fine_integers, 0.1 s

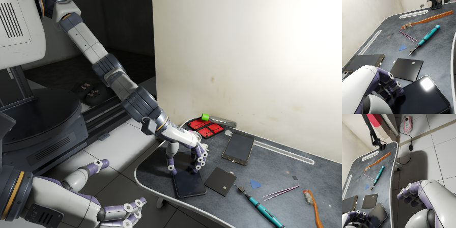R 723 -96 399, -7 89 -45, 93 -10 -35, 84, tips 15 -3 124, 21 96 126, 4 97 125, -12 97 122, -28 97 106. L 742 108 267, 20 -16 -97, -74 -67 -4, 50, tips 16 -14 125, 21 -72 124, 4 -86 126, -13 -85 122, -27 -78 109. Camera 931 -235 692, -48 70 -53, 82 57 0
72329,-9625,39915,-17091,-12295,-6690,8440,1515,-313,12440,2099,9582,12558,401,9673,12536,-1247,9680,12175,-2809,9698,10568,74167,10790,26685,27886,-12407,3765,5025,1637,-1363,12451,2094,-7152,12442,370,-8624,12578,-1273,-8453,12182,-2721,-7790,10914

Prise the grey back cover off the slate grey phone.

72258,-9007,39883,-16866,-11826,-6886,7841,1515,-113,12440,2099,9482,12558,401,9573,12536,-1248,9226,12186,-2809,9298,10768,74182,10870,28199,27526,-12177,4015,3525,1628,-2902,12247,2096,-7102,12444,393,-7775,12458,-1253,-8169,12167,-2724,-7794,10912
